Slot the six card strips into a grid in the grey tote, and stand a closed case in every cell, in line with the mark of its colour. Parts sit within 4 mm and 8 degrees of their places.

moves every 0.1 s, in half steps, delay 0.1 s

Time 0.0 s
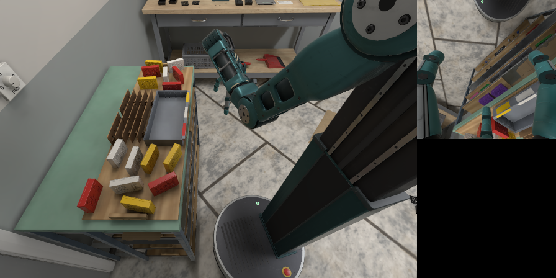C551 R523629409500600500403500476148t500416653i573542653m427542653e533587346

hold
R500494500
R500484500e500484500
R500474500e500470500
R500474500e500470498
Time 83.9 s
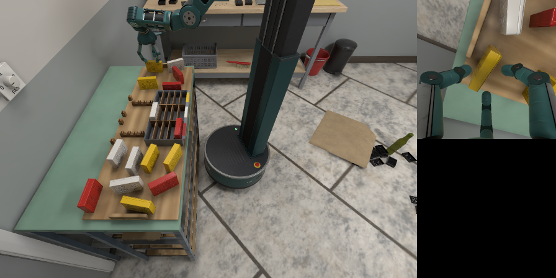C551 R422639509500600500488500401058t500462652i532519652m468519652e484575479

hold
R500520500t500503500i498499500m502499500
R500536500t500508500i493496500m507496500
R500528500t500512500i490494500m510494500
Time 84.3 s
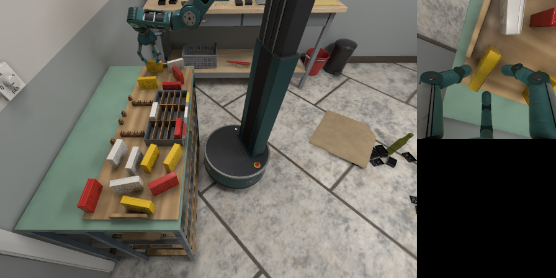C551 R422641509500600500488500401058t500463652i532519652m468518652e484575479

R498510500t500512500i490494500m510494500
Rt500512500i489494500m511494500
Rt500502499i497498499m503498499
Rt500503498i495497497m505497497
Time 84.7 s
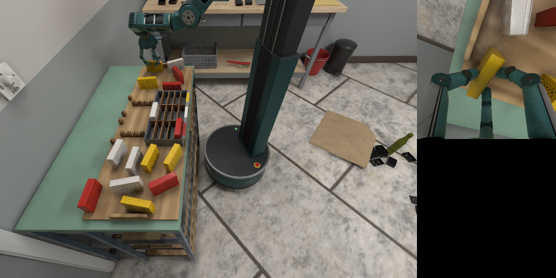C551 R422645509500600500488500401034t500476653i522513653m478513653e483575479

R502498498t500504497i496498497
R500488500t500508498i495497498m505497498
R500474498
R504454491500496500500
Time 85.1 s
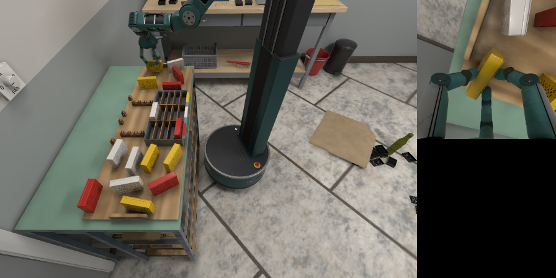C551 R422644509500600500488500401030t500475652i520511651m481511651e483575479

R513440476500488500500
R524434450502470500500
R537436424502456500500i497497499m503497499
R546448407500446498500i497497499m503497499
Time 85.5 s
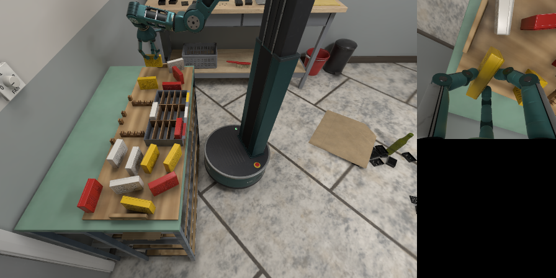C551 R424632504500600500498500400030t500476653i519511652m481511652e489580476

R547462403500442498500i497496499m503496499
R547476405500440500500i497496499m503496499
R544482409500440500500i497496499m503496499
R544488411500442500500i497496499m503496499
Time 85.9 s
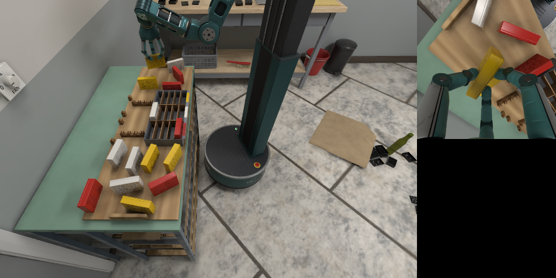C551 R434623484499600501538502408030t500476653i519511652m481511652e503588468

R541494412500442500500i497496499m503496499
R543498413500442500500i498496498m502496498
R541500414500442500500i498496498m502496498
R541504416500442500500i498496498m502496498
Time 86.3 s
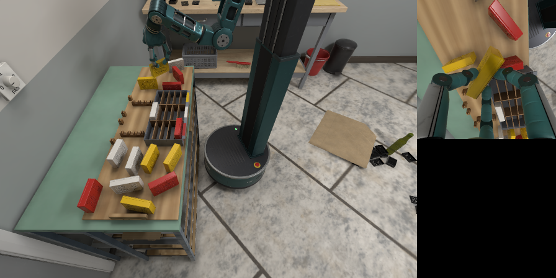C551 R443621465498600502574503433030t500476653i519511652m481511652e515592464

R538510418498442500500i498496499m502496499
R537516422498442500500i498496499m502496499
R537520426498444500500i498496499m502496499
R530524437498454500500i498496499m502496499
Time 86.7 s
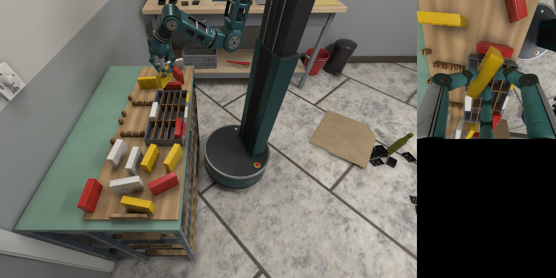C551 R451623447497600501595503470030t500476653i520511652m481511652e525594464

R524528452498464500500i498496499m502496499
R514530470500478500500i498496499m502496499
R507524485500490502500i498496499m502496499
R503514496498496500500i498496499m502496499
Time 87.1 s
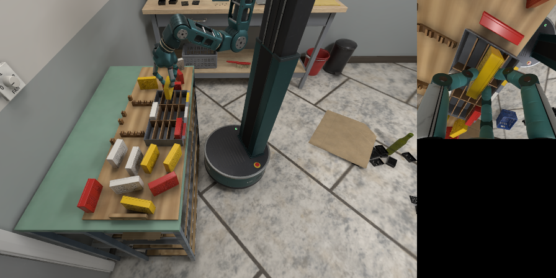C551 R456629436497600501600503497030t500476653i520511652m481511652e530594465

Ri498496499m502496499
Ri498496499m502496499
Ri498496499m502496499
Ri498496499m502496499
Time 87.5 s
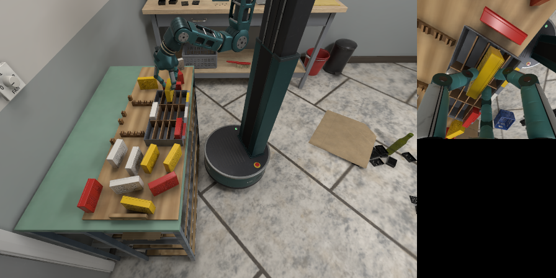C551 R457630436497600500600503499030t500476653i520511652m481511652e531594465

R498500498i498496499m502496499
R498502498i498496499m502496499
R498512498i498496499m502496499
R500526500i498496498m502496498
R500540500i498496498m502496498
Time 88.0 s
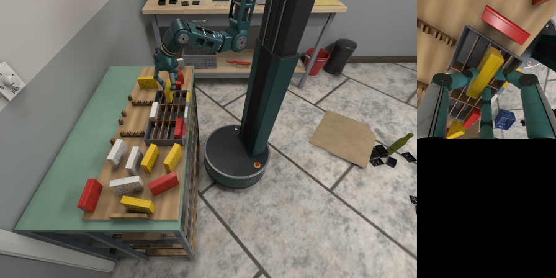C551 R456632435497600500600503499030t500476653i520511652m481511652e531594465

R500548500i498496499m502496499
R500546500i498496499m502496499
R502538500i498496499m502496499
R502522500500500500500i498496499m502496499
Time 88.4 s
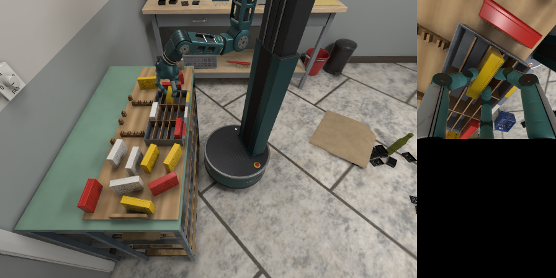C551 R456642435498600500600502499030t500476653i520511652m481511652e532594466

R500506500i498496499m502496499
Ri498496499m502496499
Ri498496499m502496499
Rt500506498i498497499m502497499
Rt500502500i499499500m501499500
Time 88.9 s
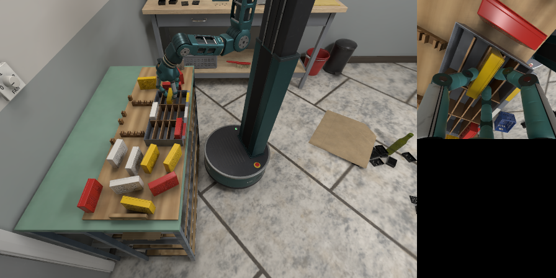C551 R456643435498600500600502499030t500476653i520511652m481511652e533594466

R502498500t500499500i501500500m499500500
Rt500499500i501501500m499501500
R502496500t500498500i502501500m498501500
R500488500t500498499i503502500m497502500
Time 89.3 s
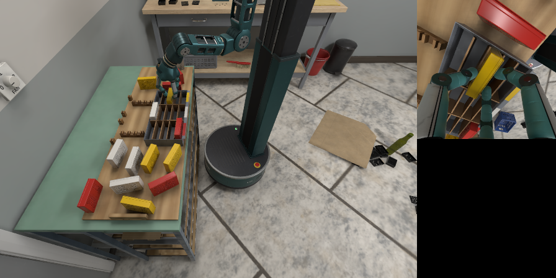C551 R457643435498600500600502499033t500473654i520512652m480512652e533594467

R502478502t500495499i505503500m494503500
R499472516500508500500t500491499i509505500m490506500
R499472538500516498500t500491500i510506500m490506500
R496480575500532498500
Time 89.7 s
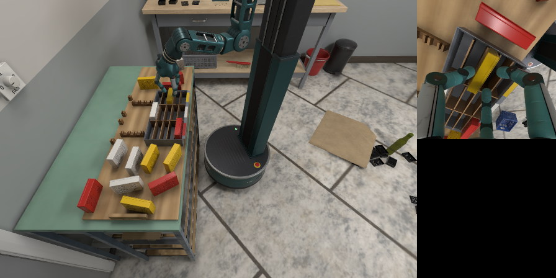C551 R457638438497600500600503495048t500466653i527515652m473516653e533594467

R496492607500546500500
R496498626500554500500
R495500633500558498500
R494502637500560498500
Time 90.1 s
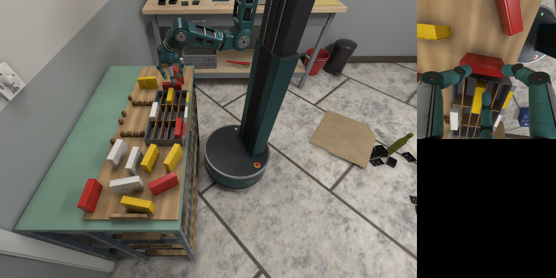C551 R456636460498600500593501462059t500463653i533519653m467519653e535595468

R492502637502560498500
R492504635502560498500
R495504633502558498500
R495506621502550500500
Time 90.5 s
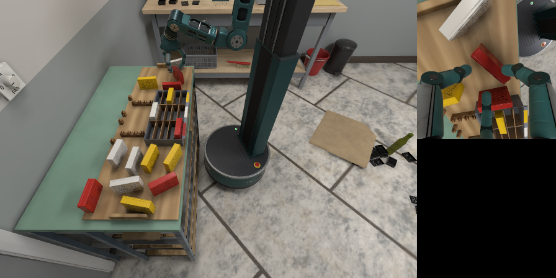C551 R455637489500600500568500426059t500463653i533519653m467519653e532594469

R495506603502540500500
R496508575502528500500
R497510548502518500500
R500506522
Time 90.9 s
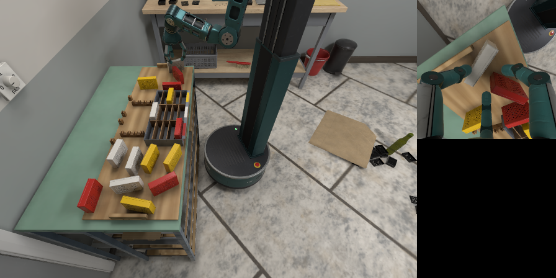C551 R454639509500600499546500411059t500463653i533519653m467519653e524594473

R501502506
hold
R500500500500502498500
hold
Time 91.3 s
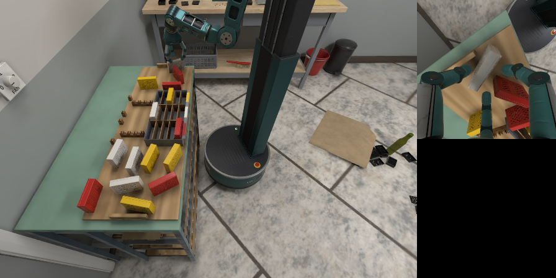C551 R454639510500600500544500410059t500463653i533519653m467519653e524593474

R500500500500500500500
R500504500t500504500i497499500m503499500
R500520500t500509500i493496500m507496500
R500534500t500513500i490494500m511494500
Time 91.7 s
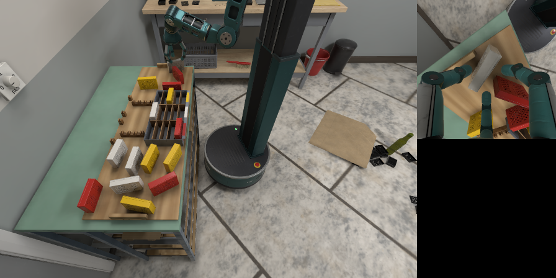C551 R454640510500600500544500410056t500464653i532518653m468518653e523593474

R498526500t500513500i489494500m511494500
R498510500i489494500m511494500
Rt500503500i495497500m505497500
Rt500500499i494497499m500500499
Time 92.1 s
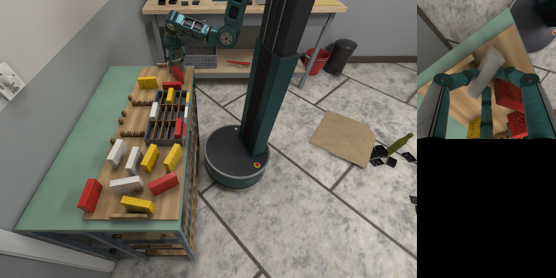C551 R454644510500600500544500410033t500476654i521512653m479512653e524593474

Rt500506498i496498498m504498498
R500500498t500509497i494496497m507496497
R500488500
R500470500
R500446500m505497498
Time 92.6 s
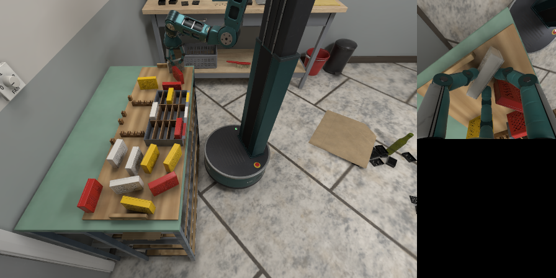C551 R454644510500600500544500410030t500476653i520511653m480511652e524593473

R501428496500498500500
R501416472500492500500
R501418441500482500500
R502440407500472500500
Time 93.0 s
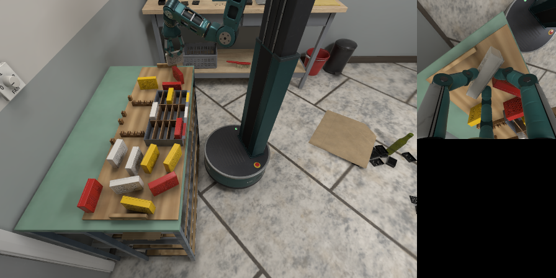C551 R454629508499600500546500411030t500476653i519511652m481511652e522593474

R503466380500464498500
R503482368500458498500
R505488367500456500500
R505492367498454500500
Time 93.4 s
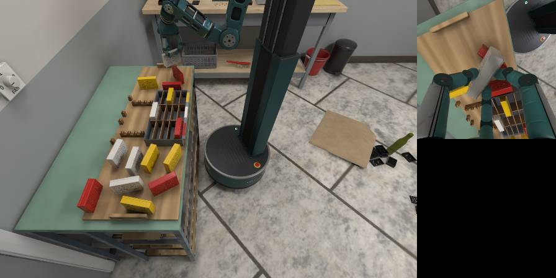C551 R454620485499600502566502425030t500476653i519511652m481511652e524594469

R503496368498452500500
R503500368498454502500
R503502366498454502500
R503504366498456500500
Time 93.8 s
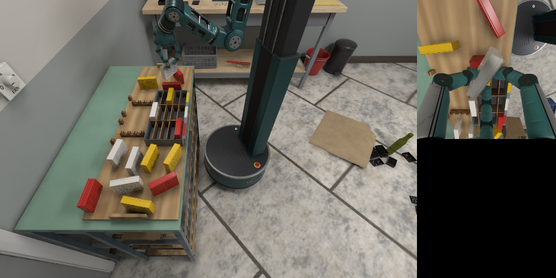C551 R455619457498600502587502451030t500476653i519511652m481511652e526594465

R503506366500458500500
R503510368498460502500
R502514374498464502500
R502518393498470500500
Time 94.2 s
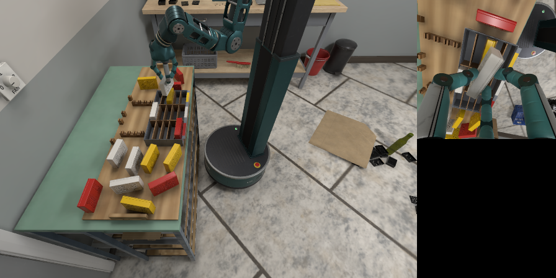C551 R456620429497600501598503480030t500476653i519511652m481511652e523593459

R502520415498478500500
R502520445498486502500
R501518472498492502500
R500512490
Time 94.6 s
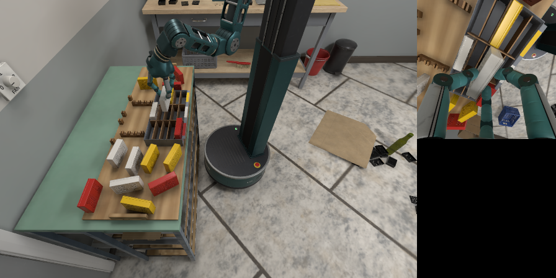C551 R456624411497600501600503497030t500476653i519511652m481511652e520591452

R500504498
hold
hold
R500510500
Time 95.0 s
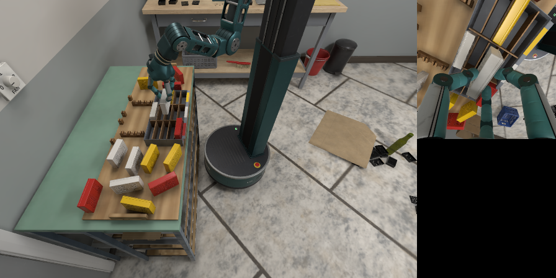C551 R456625410497600500600503499030t500476653i519511652m481511652e520591452

R500520500500500502500
R500526502
R500528500
R500528500
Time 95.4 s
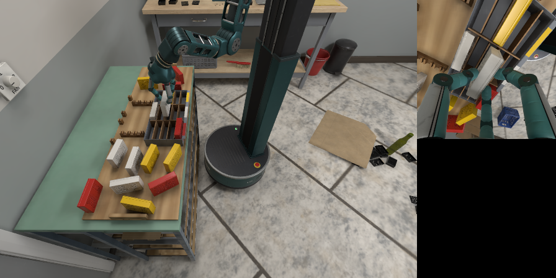C551 R456629410496600500600504499030t500476653i519511652m481511652e521592453

R500530500
R500538500
R500546500
R500546500
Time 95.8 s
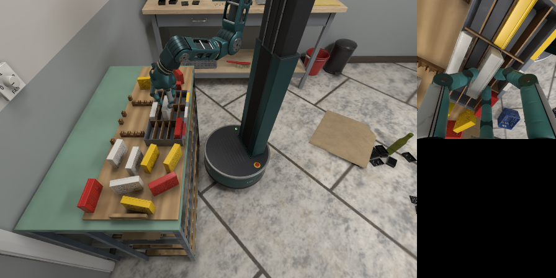C551 R456636410496600500600504499030t500476653i519511652m481511652e522592454

R500536502
R500520502
hold
R500500500
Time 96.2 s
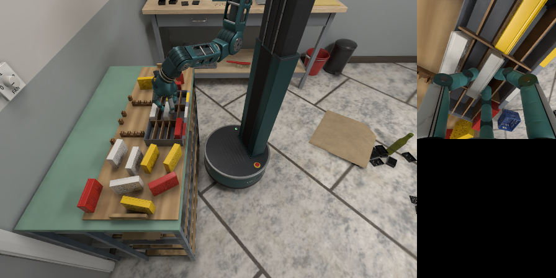C551 R456643410496600500600504499030t500476653i519511652m481511652e523592455

hold
Rt500506498i496498498
Rt500502499i499499499m501499499
R502498500t500499500i501500500m499500500
Rt500499500i501501500m499501500
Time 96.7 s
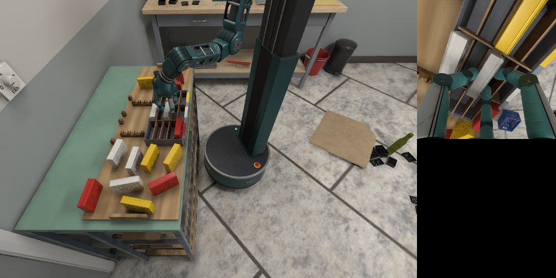C551 R456643410496600500600504498031t500475654i520511652m480511652e523592455

R502498500t500499500i502501500m498501500
R502488500t500498500i503502500m497502500
R502478502t500495499i505503500m494503500
R500472512t500490499i509505500m491505500
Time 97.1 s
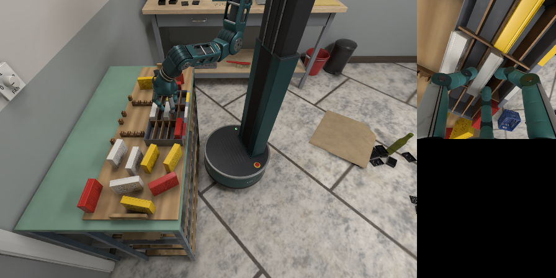C551 R456641410496600500600504498036t500472654i522513652m478513652e523592455

R500472531500502500500t500490499i510506500m490506500
R500480561500508498500
R499490589500512498500t500498500
R499498610500516498500
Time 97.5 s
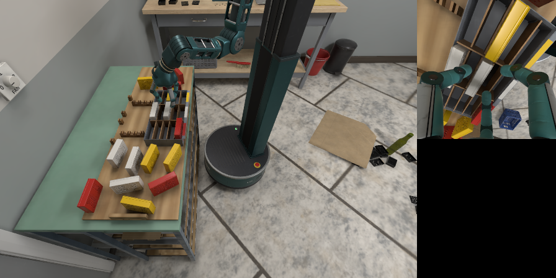C551 R456637419496600500600504495058t500462653i532518652m468518652e525593458

R500500616500518498500
R500502616500520498500
R501502614500520498500
R501502614502522498500
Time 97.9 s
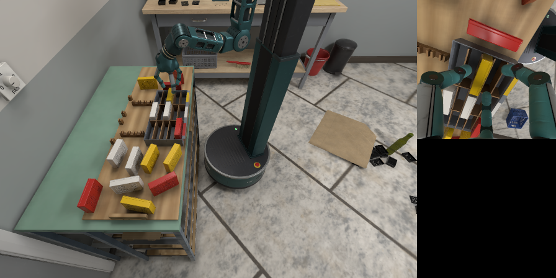C551 R457637444498600499598502481059t500462653i533519652m467519652e533594467

R500502616502524498500
R500504618500526498500
R501506614500526498500
R499506602502522498500
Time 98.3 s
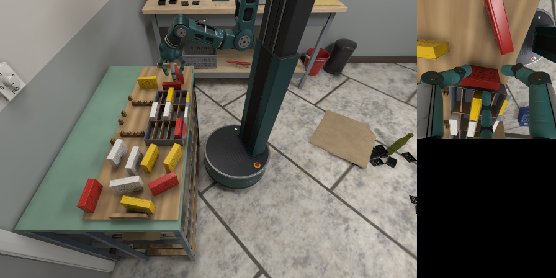C551 R457637468499600499593500464059t500462653i533519652m467519652e537595469

R500506586502518498500
R499508561502514500500
R499510538502510500500
R499506518
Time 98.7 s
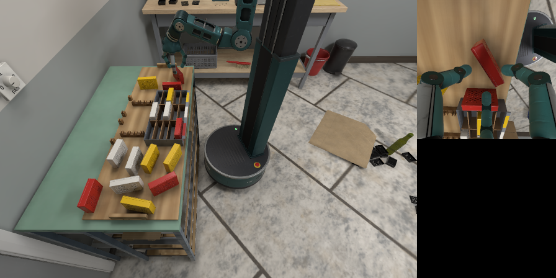C551 R457639485500600499588500453059t500462653i533519652m467519652e537595469

R501502506
hold
hold
R500520500t500504500i498499500m502499500
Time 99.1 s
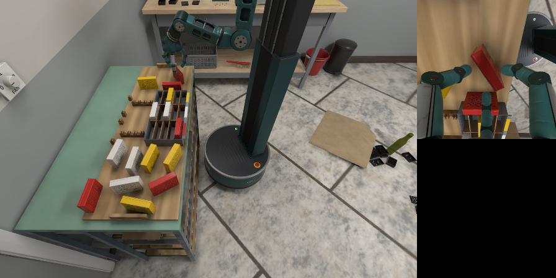C551 R457639486500600500588500452059t500462653i533519652m467519652e537595469

R498536500t500509500i493496500m507496500
R498530500t500513500i490494500m510494500
Rt500513500i490494500m510494500
Ri490494500m510494500
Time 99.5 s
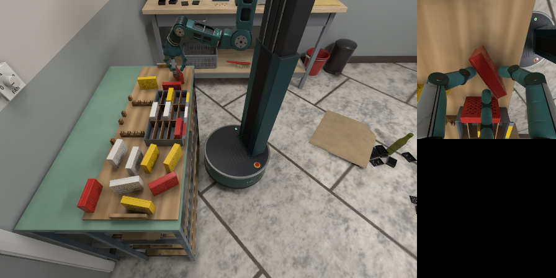C551 R457645486500600500588500452042t500473653i526515653m474515652e537595469

Rt500506500i496497500m506497500
Rt500501500i500500499m505497500
R500498500t500503499i497498499m502499499
R500486500t500505497i491495496m506497497
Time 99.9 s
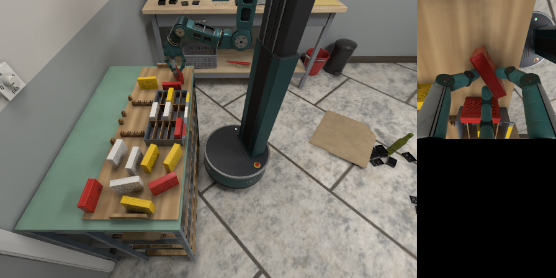C551 R457645486500600500588500452031t500479653i523513653m480511653e537595469

R500472500t500506498i490494497
R499450494t500505498
R499432482500502500500i492495498m504498499
R498422449500506498500i492495497m503499499
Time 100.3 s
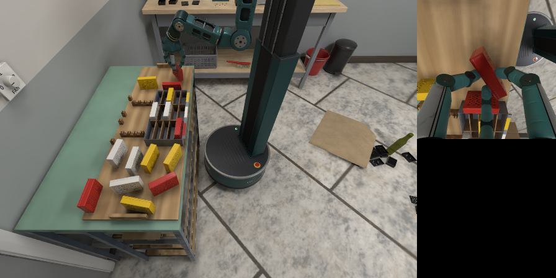C551 R457637485500600500588500452028t500481652i522513653m482510652e536595469

R496424416500508498500m503499499
R494436391500508498500
R495452379500510498500
R494466373498512498500t500503499m504500499
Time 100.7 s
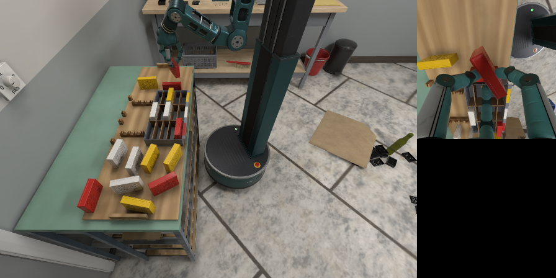C551 R456622467500600501585500447027t500481652i522513653m482510652e530594468

R494474371498512498500m504500499
R493482368498514498500m504500499
R493486368500516498500m504500499
R495492369500520498500i491494496m504500499
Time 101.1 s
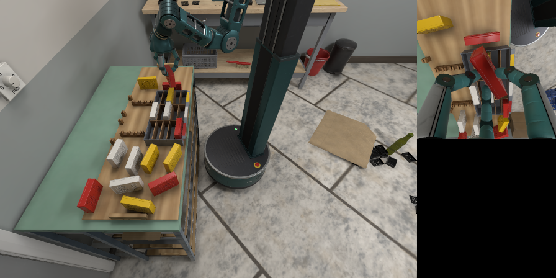C551 R454617440501600501579500439028t500481652i522513653m482510652e519592459

R494496371498522498500i491494496m503500499
R494500371495520503500i491494496m503501499
R496506373494516509500i492494496m503501499
R497512375493518507500i492494496m504501499
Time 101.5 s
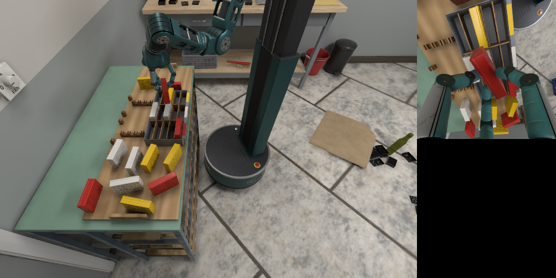C551 R453617412499600500569500428028t500481652i522513653m482510652e509586443

R497518379491522502500i492494496m504501499
R493524399496526497500m504501499
R492530423502526492500i492494497m504501499
R495528454502520490500i492494497m504501499
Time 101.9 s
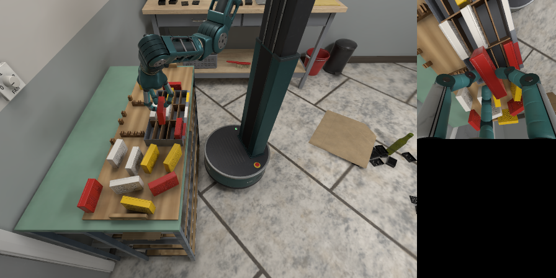C551 R452621388499600498556499417028t500481652i522513653m482510652e504576428

R498522479502512492500i492494497m504501499
R501512496501506496500i491494496m504501499
Ri491494496m504501499
R502500502i491494496m504501499
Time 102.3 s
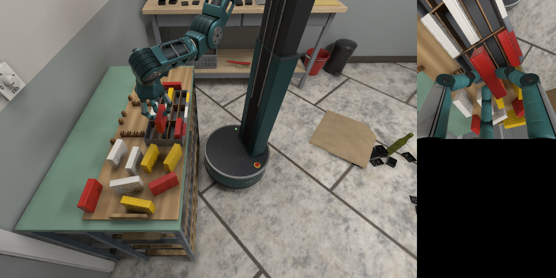C551 R452625384503600500549498413028t500481652i522513653m482510652e499569420

Ri491494496m504501499
R500502500i491494496m504501499
R498510500502498500500i492494496m504501499
R500520500502496498500i492494496m504501499
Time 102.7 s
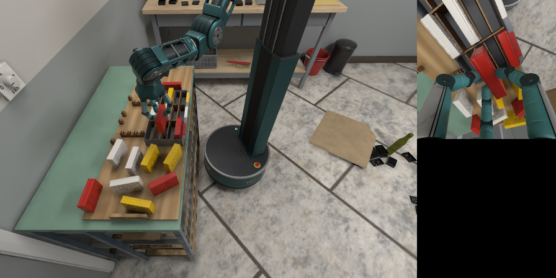C551 R452625384503600500549498413028t500481652i522513653m482510652e499569421

R500526498i492494496m504501499
R500530498i492494497m504501499
R500530500i492494497m504501499
R500528500i492494497m504501499
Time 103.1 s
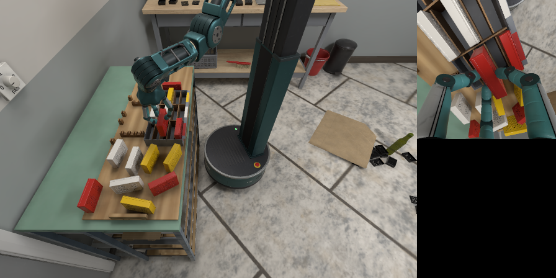C551 R452631384504600501550499414028t500481652i522513653m482510652e499568420

R500536500i491494496m504501499
R498546500i491494496m504501499
R500546500i491494496m504501499
R500536500i492494497m504501499
